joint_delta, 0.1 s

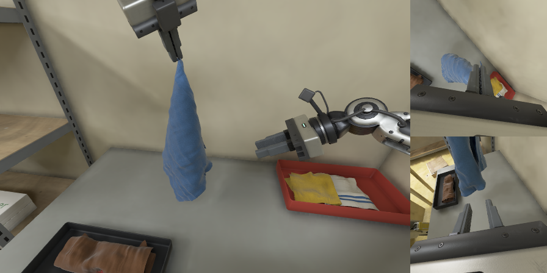R joints 68 70 -64 105 -54 52 -51, 472 -184 256, 28 81 -51, 95 -32 0, 29. L joints 122 16 -85 74 92 -86 -97, 537 13 469, 55 -17 -82, 25 -90 36, 2. Torso joints 417. Base. Head -6 32. Camera 129 -9 512, 85 -9 -52, -10 -100 0

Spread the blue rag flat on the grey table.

R505501494511483491525500 L497503501496506503594498 B500500500
